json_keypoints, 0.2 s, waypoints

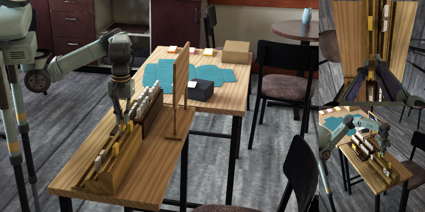R 544 -404 177, 0 0 -100, -91 40 0, 11. Base. Camera 438 -1716 852, 16 89 -43, 98 -18 0
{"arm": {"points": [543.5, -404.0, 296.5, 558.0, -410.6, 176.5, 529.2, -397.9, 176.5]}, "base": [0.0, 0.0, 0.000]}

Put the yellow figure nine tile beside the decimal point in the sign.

{"arm": {"points": [549.5, -358.3, 305.0, 562.5, -364.3, 184.9, 536.2, -352.7, 185.0]}, "base": [0.0, 0.1, 0.000]}
